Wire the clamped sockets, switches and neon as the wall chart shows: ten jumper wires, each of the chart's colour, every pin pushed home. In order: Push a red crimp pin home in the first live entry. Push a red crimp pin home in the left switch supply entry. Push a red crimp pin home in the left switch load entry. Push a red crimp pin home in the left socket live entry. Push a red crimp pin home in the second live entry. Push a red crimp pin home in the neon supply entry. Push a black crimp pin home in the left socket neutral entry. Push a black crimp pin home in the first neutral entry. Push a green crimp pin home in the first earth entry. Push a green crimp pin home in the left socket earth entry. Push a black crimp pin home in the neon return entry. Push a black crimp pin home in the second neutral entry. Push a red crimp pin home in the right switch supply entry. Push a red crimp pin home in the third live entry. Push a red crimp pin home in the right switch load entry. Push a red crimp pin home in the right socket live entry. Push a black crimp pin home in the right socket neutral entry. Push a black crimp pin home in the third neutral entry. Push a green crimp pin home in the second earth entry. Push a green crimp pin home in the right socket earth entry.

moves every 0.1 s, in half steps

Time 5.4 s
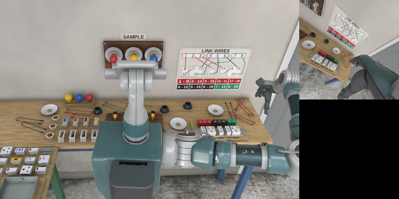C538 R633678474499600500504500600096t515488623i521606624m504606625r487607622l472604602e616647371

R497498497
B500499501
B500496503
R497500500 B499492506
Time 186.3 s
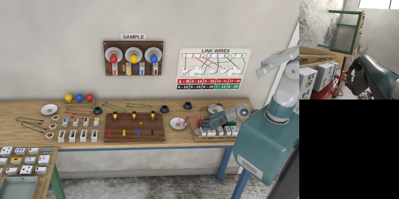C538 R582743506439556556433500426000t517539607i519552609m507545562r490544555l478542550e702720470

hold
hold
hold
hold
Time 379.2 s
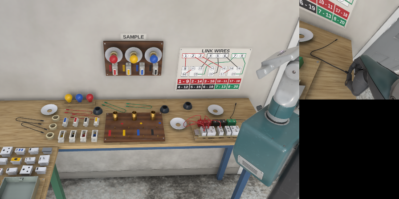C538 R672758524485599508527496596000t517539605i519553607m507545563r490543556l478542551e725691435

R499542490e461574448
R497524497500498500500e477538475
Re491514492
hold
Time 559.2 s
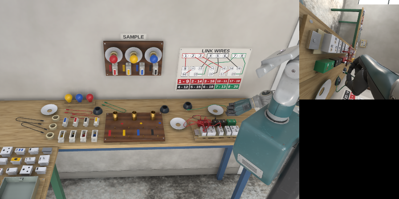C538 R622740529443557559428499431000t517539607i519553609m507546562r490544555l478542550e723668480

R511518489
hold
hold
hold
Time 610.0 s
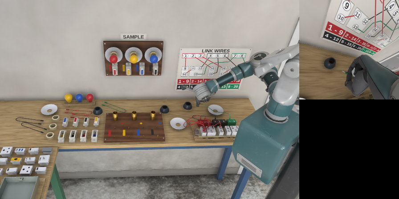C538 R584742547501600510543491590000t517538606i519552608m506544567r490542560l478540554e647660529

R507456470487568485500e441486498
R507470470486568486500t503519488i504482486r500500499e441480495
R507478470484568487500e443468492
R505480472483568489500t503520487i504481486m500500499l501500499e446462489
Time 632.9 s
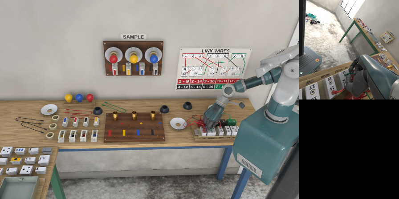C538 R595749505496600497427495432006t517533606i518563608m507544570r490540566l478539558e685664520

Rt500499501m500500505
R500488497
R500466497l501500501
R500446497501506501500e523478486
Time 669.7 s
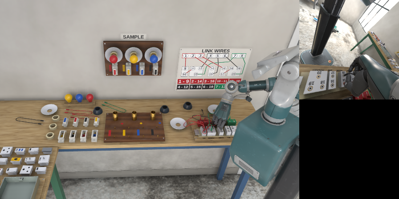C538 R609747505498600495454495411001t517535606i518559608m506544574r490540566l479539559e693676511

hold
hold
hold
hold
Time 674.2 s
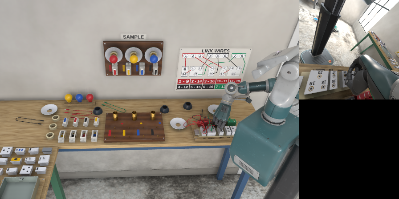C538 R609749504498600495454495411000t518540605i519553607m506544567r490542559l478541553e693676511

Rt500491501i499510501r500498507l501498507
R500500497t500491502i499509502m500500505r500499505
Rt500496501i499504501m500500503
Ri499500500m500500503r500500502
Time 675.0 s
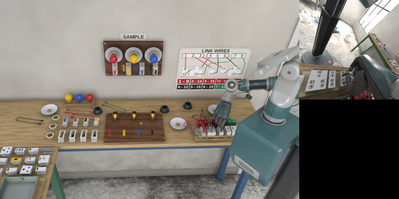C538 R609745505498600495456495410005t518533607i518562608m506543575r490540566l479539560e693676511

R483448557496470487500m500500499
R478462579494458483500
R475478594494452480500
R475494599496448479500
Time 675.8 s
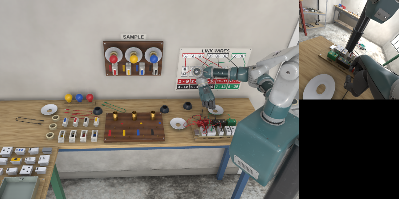C538 R601743541526597497516492402005t518533607i518561608m506543574r490540566l479539560e648678527

R490566550504472490500e401502498
R496556530504482493500
R499540516504490496500
R500520503
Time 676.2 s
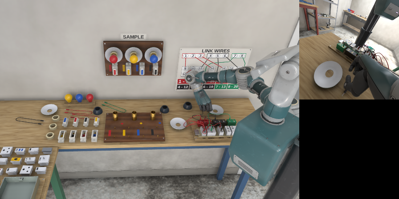C538 R600755550532595502530493405005t518533607i518561608m506543574r490540566l479539560e633679526

R499506499
hold
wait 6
R503498497
hold
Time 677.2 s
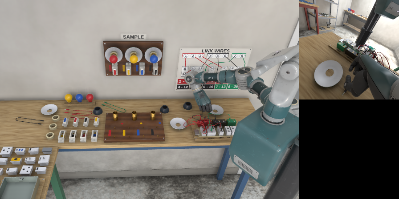C538 R600755550531595503530493405005t518533607i518561608m506543574r490540566l479539560e632680526

hold
hold
R497506500506500511500t500504500i500496500
R493516504511500523500t501506497i501493497m500500499r500500499l500500499
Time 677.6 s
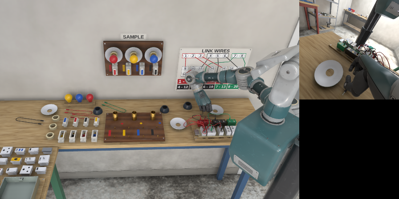C538 R600755550531595503530494405004t518533607i518561608m506543574r490540566l479539560e634680526

R493526510514498531500t500501500i500498500m500501500r500501500l501500500
R493534510516498532500t500502498i501496498m500500499r500500499l500500499
R493532507513498527500t501511493i502488493m500500498r500500498l500501498
R494526503509500517500t500500501i500500501m500500501r500500501l500501500
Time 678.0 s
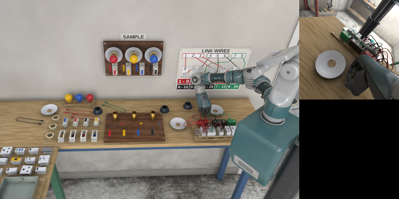C538 R597762553508599514530511405000t518540604i520553605m506543573r490540565l479539559e643680526

R496518499503500508500t501504499i500495499m500500499r500500499l501500500
R500510497t499497503i497505504m500500502r500500501l500500501
R500504497t499497502i498504502m500500501
Ri498506502l500500501
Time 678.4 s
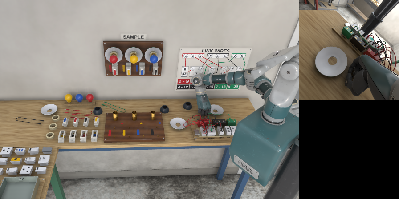C538 R597765553504599516530514406000t518538606i519553606m506543574r490540566l479539559e644681526

Ri499506502
Ri498506502
hold
R496502493i498506503
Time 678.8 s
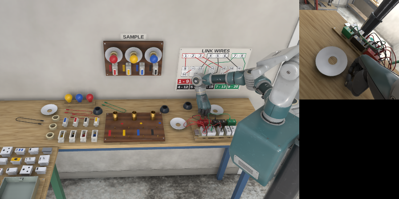C538 R596765553504599515530513406000t517537607i519555606m506544574r490540566l479539560e644681526

R489500492
R477500492
R470502493
R466502492i499503503
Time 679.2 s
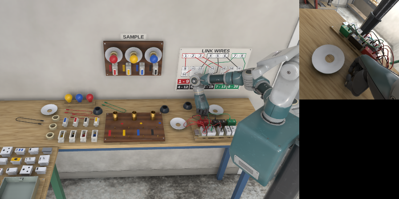C538 R593765553504599515530513406000t517537607i518558608m506544574r490540566l479539560e640681526

R466502492
R472502492
R480502494i499502502
R490494496
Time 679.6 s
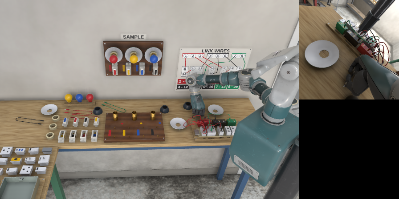C538 R587764552504599515530513406000t517537607i518558608m506544574r490540566l479539560e636682526

R499486496
R501472496i499500501
R501464496i500498499
R501462496i500497498
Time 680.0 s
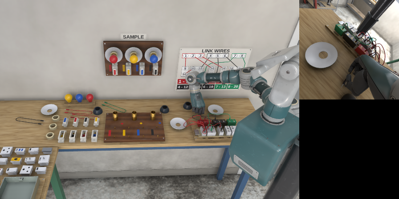C538 R587760552504599516530514406000t517537607i518559610m506544574r490540566l479539560e637679526

R503466497
R500472497i500499499
R500482497
R499490496
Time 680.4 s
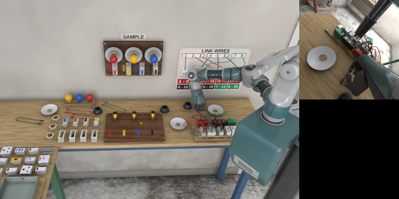C538 R587754552504599516530514406000t517537607i518558608m506543574r490540566l479539560e639677527

hold
hold
R500498497
hold
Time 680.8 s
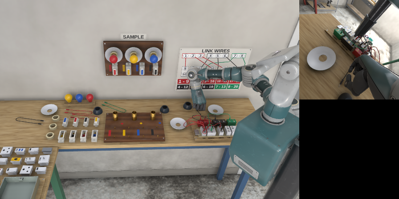C538 R587754552504599515530513406000t517537607i518558608m506543574r490540566l479539560e639677527

hold
hold
R500476497500496500500t500494500i499505500
R500456497500492500500
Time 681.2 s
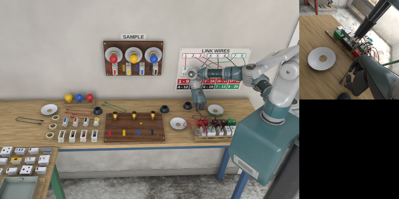C538 R587751552504599515532513406003t517534607i518560608m506544574r490540566l479539560e639676527

R500448497499478499500
R501456499497464497500
R501470499494452497500
R501486499491446497500
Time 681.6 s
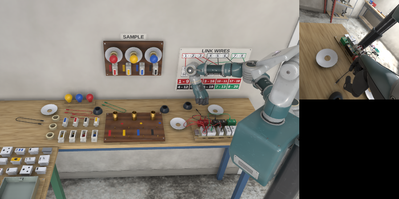C538 R587743552501599514552511416007t517531607i518563608m506544574r490540566l479539560e639671527

R501496499490444499500
R501496499490444499500e477488500
R503496500489446497500
R500496500487446499500e476478499
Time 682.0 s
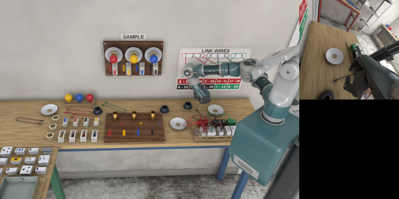C538 R588743552498600504585504447007t517531607i518563608m506544574r490540566l479539560e635669527

R501500499484446499500
R500500500483446497500e477482497
R501504499480448497500e475484497
R499506499477450495500
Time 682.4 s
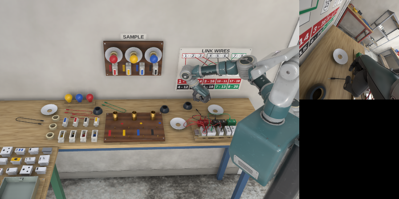C538 R588743552500599490598498483007t517531607i518563608m506544574r490540566l479539560e631665527

R500512497474452492500
R499522496473456490500
R499528499477460492500
R500534497483466492500
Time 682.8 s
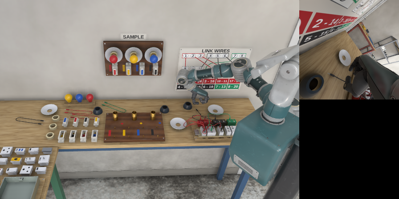C538 R588747552511596475599492512007t517531607i518563608m506544574r490540566l479539560e624668526

R500536497491476494500
R500532497497486497500
R500518497499494499500
hold
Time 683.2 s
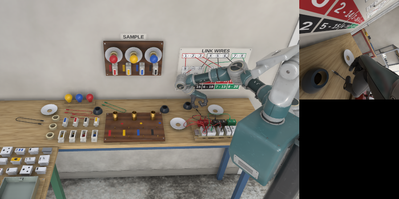C538 R588754551517594472596490524007t517531607i518563608m506544574r490540566l479539560e621671524

hold
hold
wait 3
R497508500513498504500
R494518503527494507500
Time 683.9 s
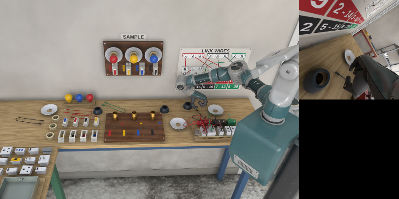C538 R588755552516596478596490525007t517531607i518563608m506544574r490540566l479539560e621671525

R493530507538490510500
R492536509543490511500
R493536507535492510500
R496532504524494507500
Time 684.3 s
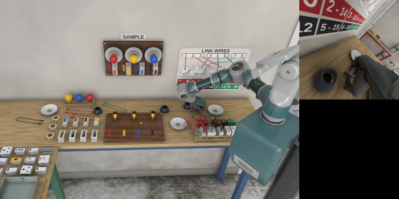C538 R586763555509599505595490528007t517531607i518563608m506544574r490540566l479539560e623672525

R499524501513498504500
R499514499506500503500
R499506499i500500499
Rt501499501
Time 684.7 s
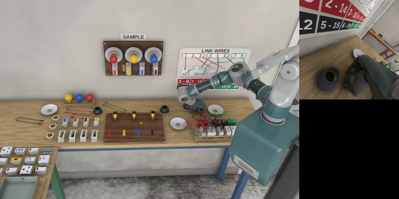C538 R586765556507599509595490528006t517532605i518562608m506544574r490540566l479539560e623673525

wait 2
R503498497t501503501i501495500
R503494497
Rt501504501
Ri500495500
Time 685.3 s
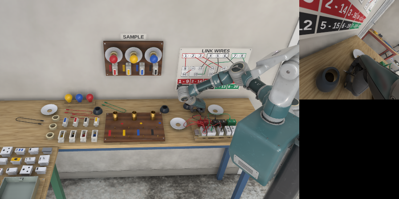C538 R586765556508599509595490528001t518535606i519558608m506543574r490540566l479539560e623673525

Rt500502500i500495500
Rt500502500
Rt500498500i500499500
Rt501509494i502491494m500500498r500500499l500500499
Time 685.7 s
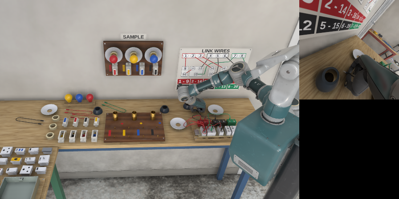C538 R586764556508599509595490528000t518536607i519555608m506543574r490540566l479539560e623673525

Rt502519486i504482486m500500497r500500497l500500497
Rt504525481i506478481m500500497l501500497
R500494497t504525482i506477481m500500497r500500497
R500488497m500500497r500500497l501501498
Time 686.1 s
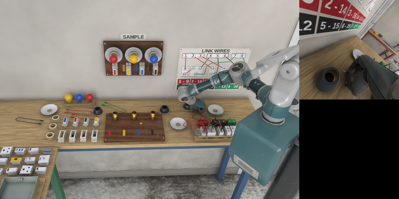C538 R586764556508599509595490528000t518538605i519553607m506543571r490540563l479539557e623672525

R500480497i506477481m500500497l500500498
R500474497t503523484i505479484m500500497r500500497l500500498
R500470497t502520487i504482487m500500497r500500497l500500498
R500472497t502516491i503485491m500500497l500501498
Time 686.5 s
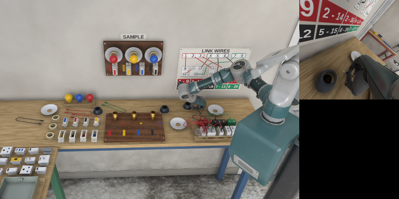C538 R586759556508599509595490528000t517538606i519552608m506544567r490540559l479540554e625670526

R500482497t502513492i503487492m500500497r500501497l500501498
Rm500500497l500501498
hold
Rt502514492m500501499r499501499l500501499
hold
